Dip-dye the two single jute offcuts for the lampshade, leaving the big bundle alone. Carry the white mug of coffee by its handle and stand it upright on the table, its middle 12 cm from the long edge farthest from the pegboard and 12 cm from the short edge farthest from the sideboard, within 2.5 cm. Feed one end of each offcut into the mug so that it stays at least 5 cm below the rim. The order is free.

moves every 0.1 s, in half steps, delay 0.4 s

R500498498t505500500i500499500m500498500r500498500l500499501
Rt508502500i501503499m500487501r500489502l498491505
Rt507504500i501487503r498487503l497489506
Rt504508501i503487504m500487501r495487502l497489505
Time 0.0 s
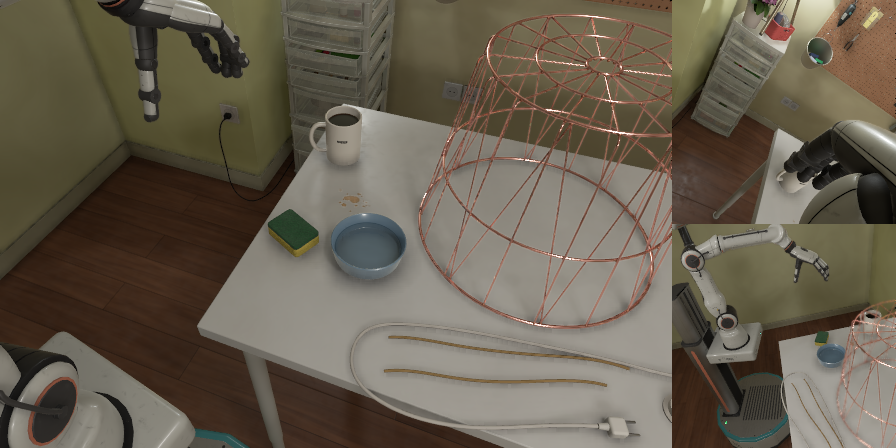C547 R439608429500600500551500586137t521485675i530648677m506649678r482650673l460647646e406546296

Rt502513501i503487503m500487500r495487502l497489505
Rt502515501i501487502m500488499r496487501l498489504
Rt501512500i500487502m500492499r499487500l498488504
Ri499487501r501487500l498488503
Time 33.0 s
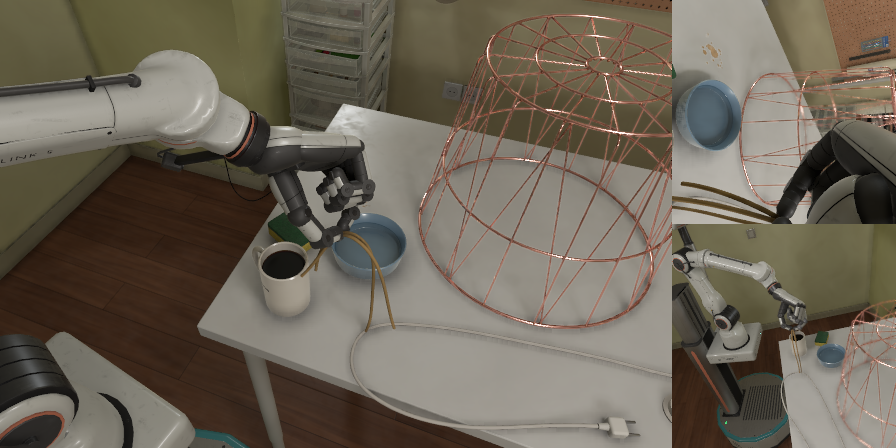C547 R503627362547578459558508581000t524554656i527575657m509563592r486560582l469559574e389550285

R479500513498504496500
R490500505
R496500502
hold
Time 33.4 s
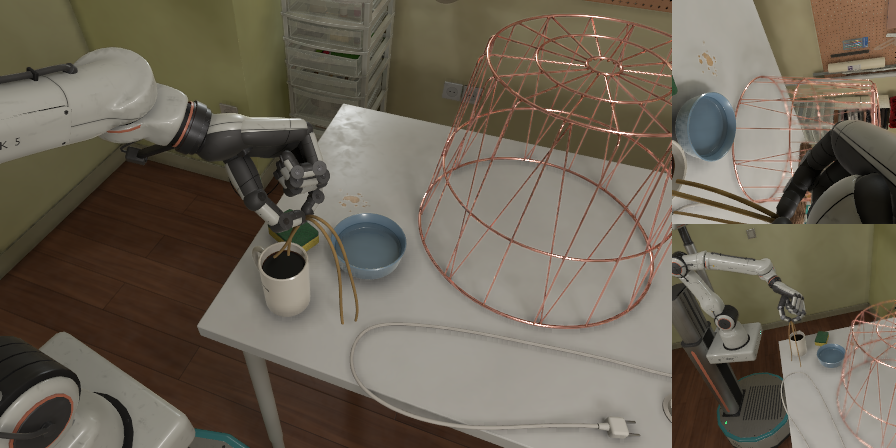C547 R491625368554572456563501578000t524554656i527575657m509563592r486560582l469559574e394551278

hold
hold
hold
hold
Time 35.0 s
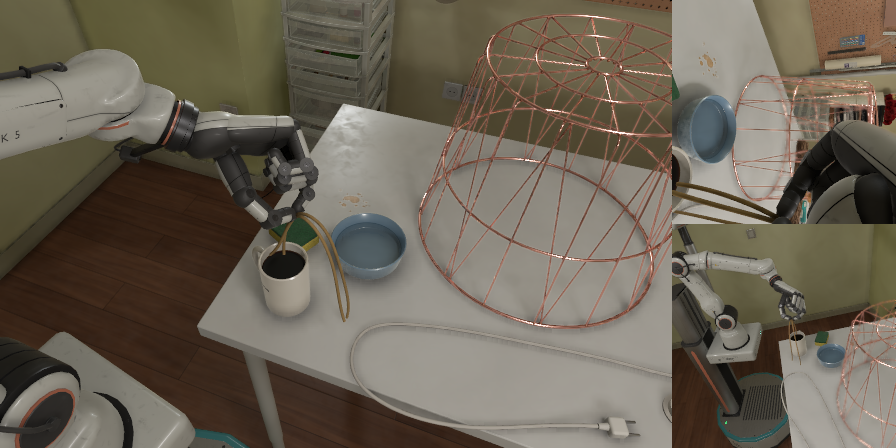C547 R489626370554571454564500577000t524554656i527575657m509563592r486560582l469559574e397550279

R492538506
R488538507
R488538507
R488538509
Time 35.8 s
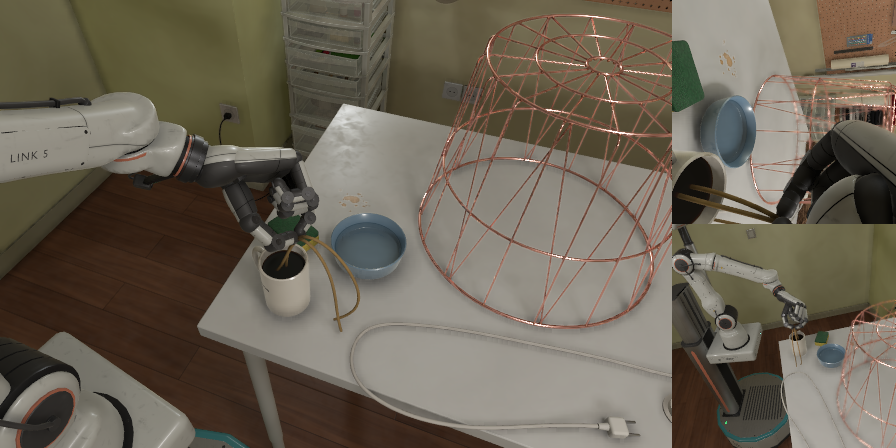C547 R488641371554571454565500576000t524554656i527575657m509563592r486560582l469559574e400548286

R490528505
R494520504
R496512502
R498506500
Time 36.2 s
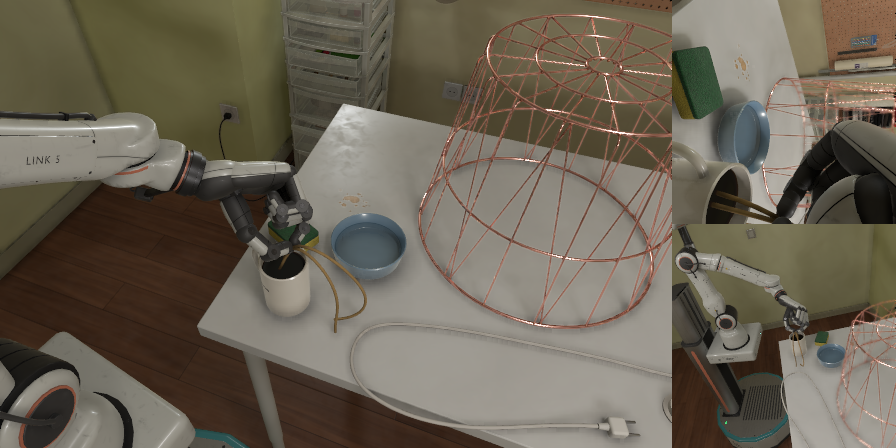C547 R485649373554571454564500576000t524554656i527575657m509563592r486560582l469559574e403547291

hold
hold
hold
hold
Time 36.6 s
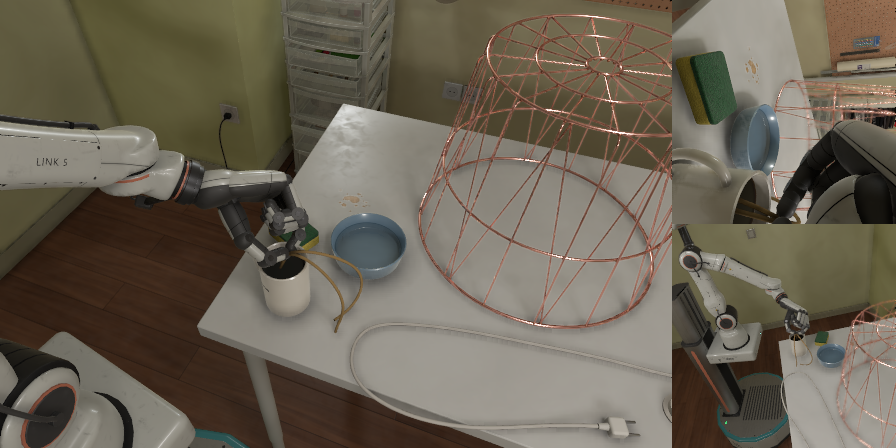C547 R484654374554571454564500576000t524554656i527575657m509563592r486560582l469559574e404546295

Rt500504497i500498498m500500501r500500501l501499501
Rt500499498i499504499m500501505r499500504l500500504
Rt500493499i498510500m500499510r500498505l500499506
Rt500492500i498511501m499499506r500498510l500499504
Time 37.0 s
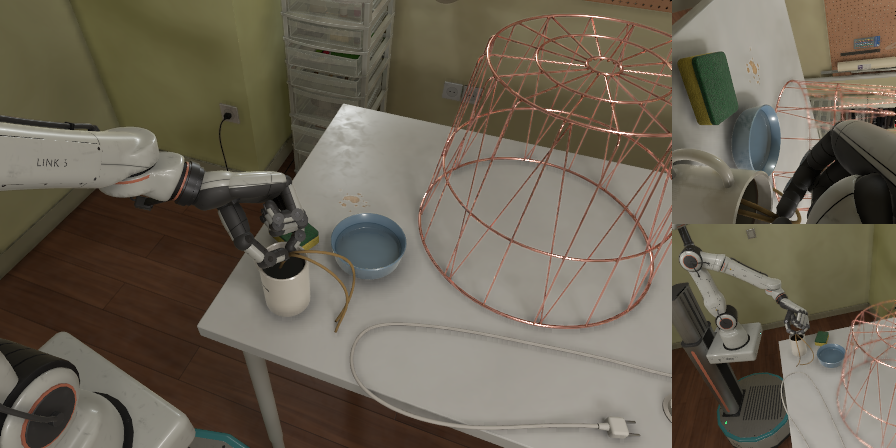C547 R484654374554571454564500577000t524554656i527575657m509563592r486560582l469559574e404546295

Rm499500503l500499503
Ri500503500m500500503r500498504l500500502
Rm500500503r500500502l500500502
Rm500500503r500500501l501500502
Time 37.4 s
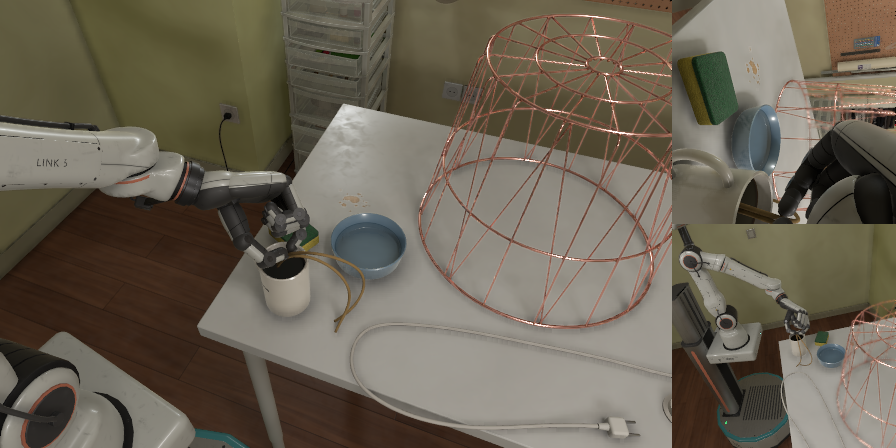C547 R484654374554571454564500577000t524552654i526580656m509563597r486559585l469558578e404546295

Rm500500503
Rl501499501
Rl500499501
Rm500500501l500499501
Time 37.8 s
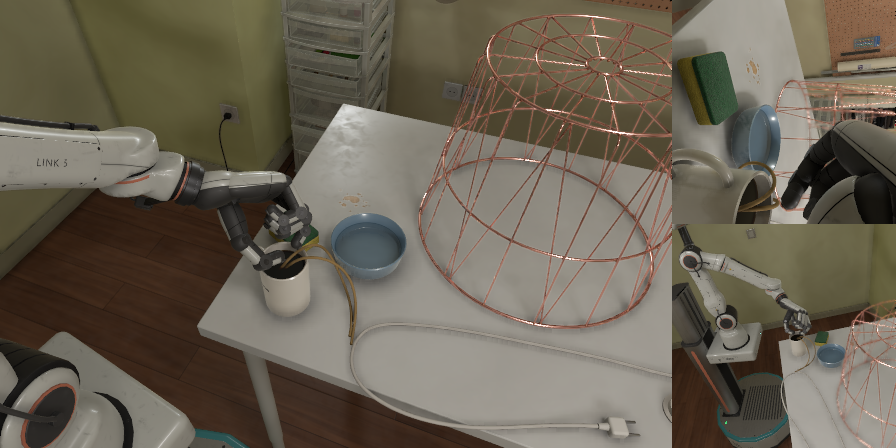C547 R484654374554571454564500577008t524546655i525588657m509562602r486557593l469557581e404546295

Rl500499501
Rl501499501
hold
R500496500
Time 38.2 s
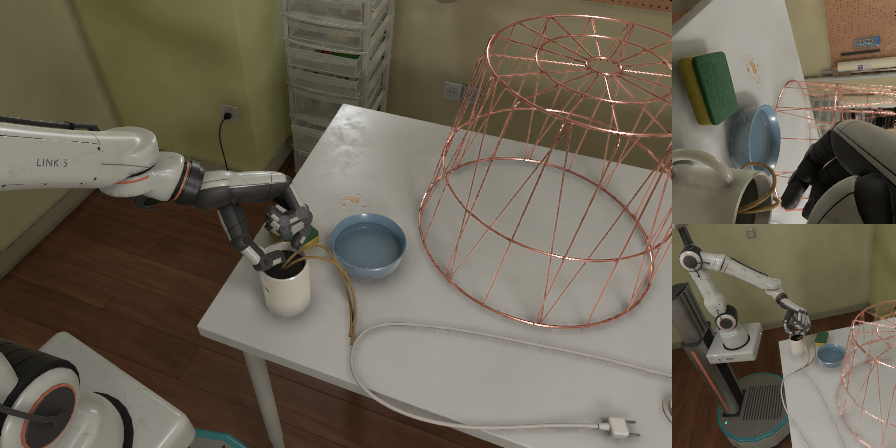C547 R484654374554571454564500577008t524546655i525588657m509562605r486557594l470556583e404546295

R500490500
R502480498
R502468498
R502454498
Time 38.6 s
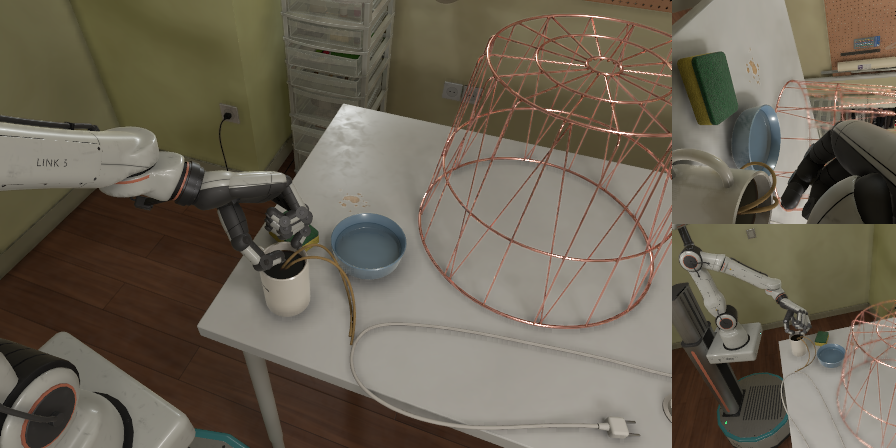C547 R484654374554571454564500577008t524546655i525588657m509562605r486557594l470555584e404546295

R504440496
R508428492
R510420491
R513422489
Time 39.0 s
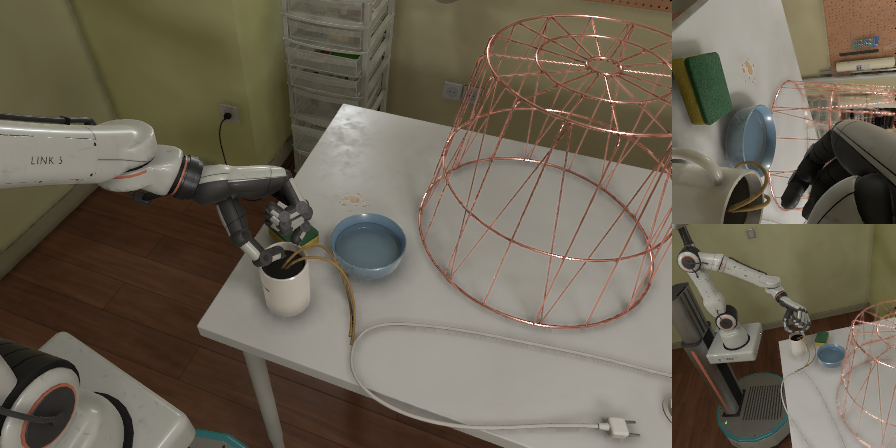C547 R484650374554571455564500577008t524546655i525588657m509562605r486557594l470555584e403547292

R512430491
R510442491
R508460494
R506476496
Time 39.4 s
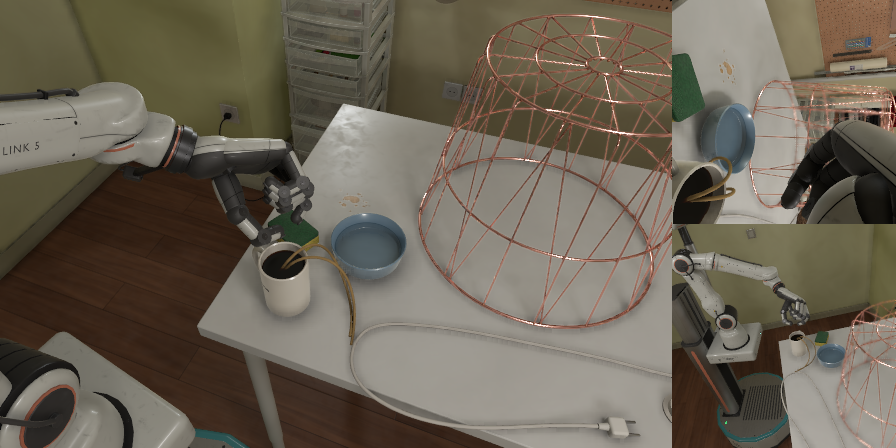C547 R485635373554571455564500577008t524546655i525588657m509562605r486557594l470555584e400549283

R502490498
hold
hold
hold
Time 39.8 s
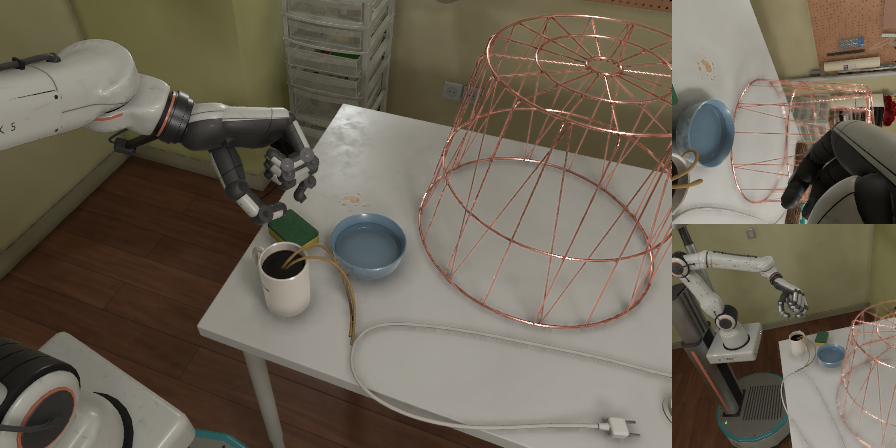C547 R487623371554571455564500577008t524546655i525588657m509562605r486557594l470555584e397550279

hold
hold
hold
hold
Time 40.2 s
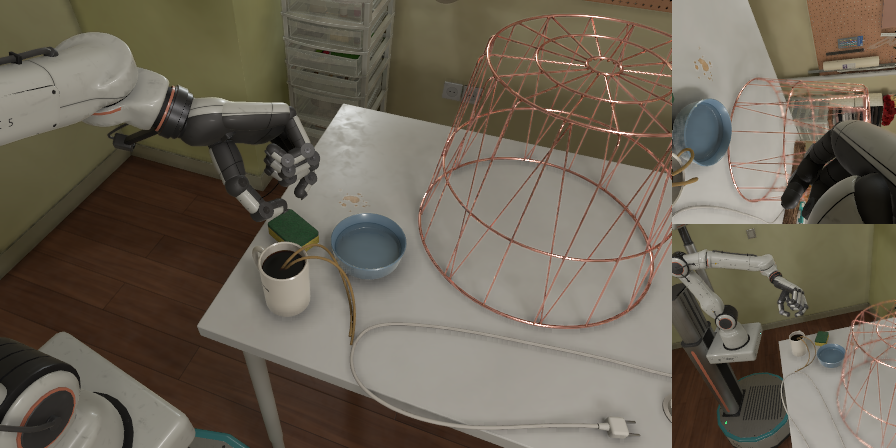C547 R487621371554571454564500577008t524546655i525588657m509562605r486557594l470555584e397550279

hold
hold
hold
hold
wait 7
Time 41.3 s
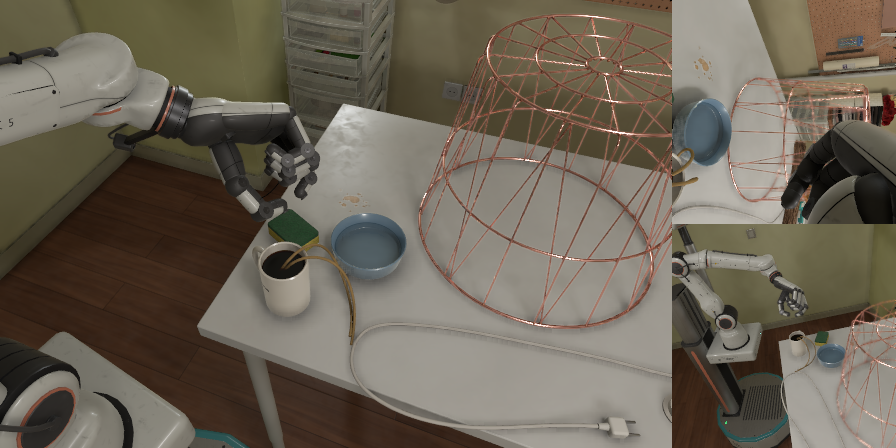C547 R487621371554571454564500577008t524546655i525588657m509562605r486557594l470555584e397550279

done
